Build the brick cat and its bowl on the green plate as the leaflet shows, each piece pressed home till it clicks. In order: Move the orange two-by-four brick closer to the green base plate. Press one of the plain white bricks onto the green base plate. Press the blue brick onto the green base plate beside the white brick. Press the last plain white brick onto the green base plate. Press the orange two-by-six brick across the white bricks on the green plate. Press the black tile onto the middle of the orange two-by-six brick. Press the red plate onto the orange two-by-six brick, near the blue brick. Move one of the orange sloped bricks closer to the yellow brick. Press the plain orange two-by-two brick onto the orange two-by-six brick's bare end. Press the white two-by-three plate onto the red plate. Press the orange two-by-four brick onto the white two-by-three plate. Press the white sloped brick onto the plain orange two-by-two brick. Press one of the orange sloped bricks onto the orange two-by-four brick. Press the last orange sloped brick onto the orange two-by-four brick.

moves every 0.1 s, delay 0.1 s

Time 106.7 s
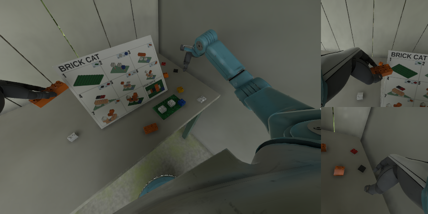C554 R537599400479598502514501599034t515513624i515581626m506543574e584572316 L415560308530573562590500457014t515474624i516433625m506455563e380564224

L554494505499507500500e514486543
L553496506499507500500e513476540
L553499507500507500500e514471537
L553502508500507499500e517469535
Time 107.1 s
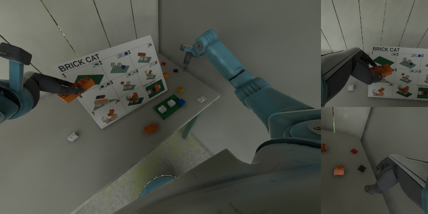C554 R537599400479598502514501599034t515513624i515581626m506543574e584572316 L438557310535573559586500449014t515474624i516433625m506455563e386559243

L552504510499506499500e521471535
L552506511499506500500e528482535
L551509511500507500500e534496532
L550512513500507500500e535504528
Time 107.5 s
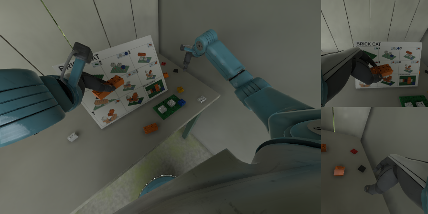C554 R537599400479598502514501599034t515513624i515581626m506543574e584572316 L461559314540574555581500442014t515474624i516433625m506455563e396548258

L549514514500506500500e534498525
L548517515500506499500e532493521
L546521516500506499500e532500517
L542526518500505500500e532509514
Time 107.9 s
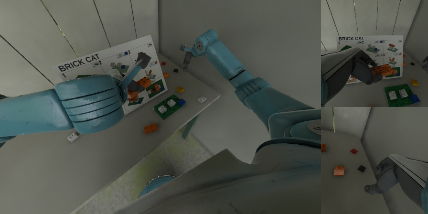C554 R537599400479598503514501599034t515513624i515581626m506543574e584572316 L483565319545574551575500434014t515474624i516433625m506455563e411547269

L540531518500505500500e531514510
L535536518500505499500e527517506
L529539518500504499500e523524502
L522542517500503500500
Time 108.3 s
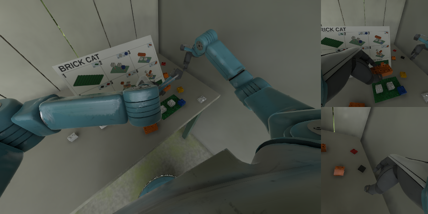C554 R537599400479598503514501599034t515513624i515581626m506543574e584572316 L500578327548574547570499429014t515474624i516433625m506455563e424552274

L515543514500503500500e514531494
L509540510500503500500e508533490
L505536507500503499500e505533488
L501530505e503529488
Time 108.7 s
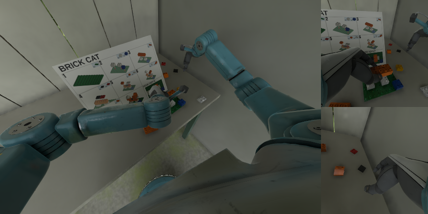C554 R537599400479598502514501599034t515513624i515581626m506543574e584572316 L508595333550574545567499426014t515474624i516433625m506455563e431564273

L499525503500501500500e502521490
L500518501e501514493
L500512500e501511494
L500507501e501510494
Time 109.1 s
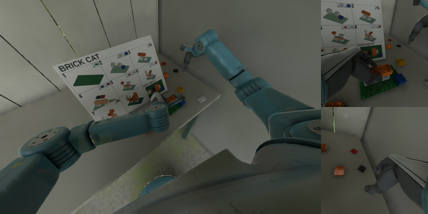C554 R537599400479598502514501599034t515513624i515581626m506543574e584572316 L508606335551574544565499424014t515474624i516433625m506455563e432573269

L500503501e501508495
Le501505497
hold
hold
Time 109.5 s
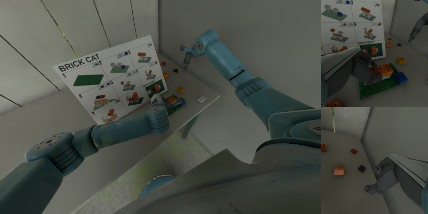C554 R537599400479598502514501599034t515513624i515581626m506543574e584572316 L508608335551574544565499424014t515474624i516433625m506455563e433577267

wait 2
L499501500501500501500
L499502500
L499503501
L499504502500500501500
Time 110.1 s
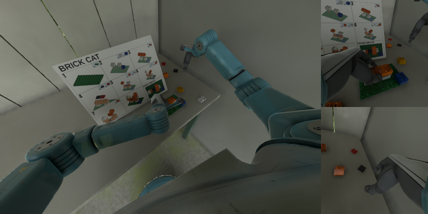C554 R537599400479598502514501599034t515513624i515581626m506543574e584572316 L508608335551574544565500424014t515474624i516433625m506455563e433577267

L499503502
L500502502
L500502502
hold
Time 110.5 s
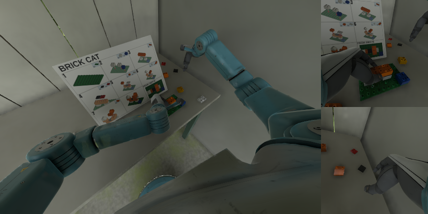C554 R537599400479598502514501599034t515513624i515581626m506543574e584572316 L508610336550574544565501424014t515474624i516433625m506455563e433577266

L499501501
L499502501
hold
L500503499
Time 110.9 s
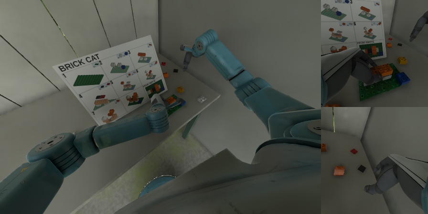C554 R537599400479598502514501599034t515513624i515581626m506543574e584572316 L508610336550574544565501424014t516474624i516433625m506455563e433577266

L500505499
L500507498499500501500
L500507499
L500508499
hold
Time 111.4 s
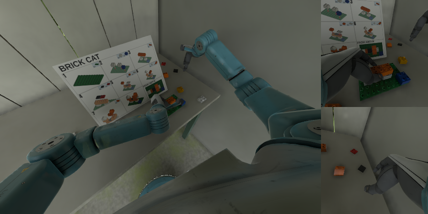C554 R537599400479598503514501599034t515513624i515581626m506543574e584572317 L508610336550574545565501424014t517473624i516433625m506455563e434578266

hold
L500504499499500500500
L501501499
hold
hold
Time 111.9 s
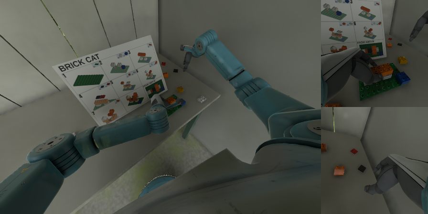C554 R537599400479598502514501599034t515513624i515581626m506543574e584572316 L508610336550574544565501424014t517473624i516433625m506455563e433578266

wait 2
L500501499t501484496i502518495
L500500499500500500500t500494499i500506499
Lt500501500i500499500
Lt500501500i500499500
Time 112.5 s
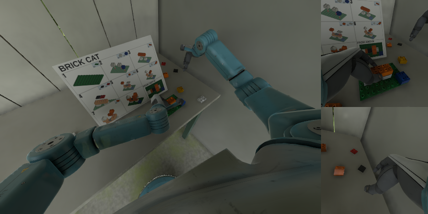C554 R537599400479598502514501599034t515513624i515581626m506543574e584572316 L508610335550574544565501424015t516474624i516432626m506455563e433578266

Lt500501500i500498500
Lt500502500i500498500
L500496500t500506500i500495500m500500502
L500492500t500512500i500490500m500501506
L504488496t499510500m500500506e500494504
L508488492m500500506e503494504
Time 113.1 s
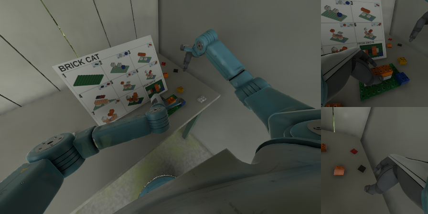C554 R537599400479598502514501599034t515513624i515581626m506543574e584572316 L508608335550574544565501424025t516481624i516425626m506456565e433577266

L510491489i499498500m500500506e505498502
L510496487e506502500
L509500489e505503500
L507501493m500500501
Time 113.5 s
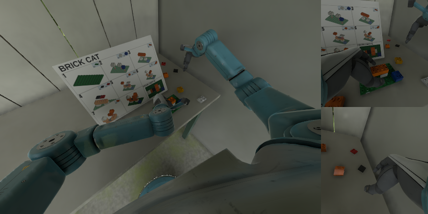C554 R537599400479598502514501599034t515513624i515581626m506543574e584572316 L511605331550574544565501424034t515487624i515420626m506456573e435576267

L503505497
L500509499
L499511500499500499500
L499511500497500499500
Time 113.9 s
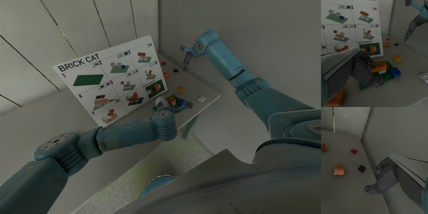C554 R537599400479598502514501599034t515513624i515581626m506543574e584572316 L513606329550574544565501424034t515487624i515420626m506456574e437577267

L498516500495500500500
L497521501494500500500
L497522500494500499500
L498524500493500499500i496499500
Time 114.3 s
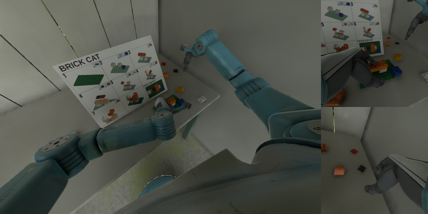C554 R537599401479598503514500599034t515513624i515581626m506543574e584572317 L512608330551575543565500424034t515487624i518421625m506456574e436579267

L499524500i494499500
L499522500i493498500
L500516500495500500500i492498500e501500500
L502510500497500500500
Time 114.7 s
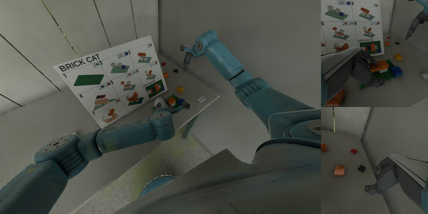C554 R537599401479598503514500599034t515513624i515581626m506543574e584572317 L512608330551574544565500424033t515487624i520421625m506456574e436579266

L502505500498500500500i491498500
L501501500498500500500i493498500
L500500500i494499500
L500501500498500499500
